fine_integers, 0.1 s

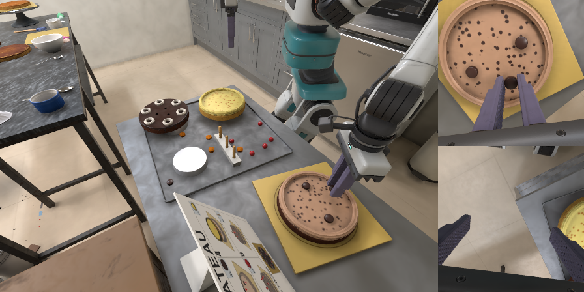R 372 -15 218, 0 0 -100, 0 100 0, 128. L 81 667 81, 1 -1 -100, -3 -100 1, 21. Base. Camera 332 985 545, 9 -70 -71, -100 -8 -5
37221,-1527,21804,-4,-31407,-6,12800,8138,66715,8082,31332,-396,200,2057,0,0,0

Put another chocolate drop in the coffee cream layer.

37248,-1533,21794,-4,-31413,4,12800,7204,66809,8082,31322,-125,60,1671,-15,-5,1
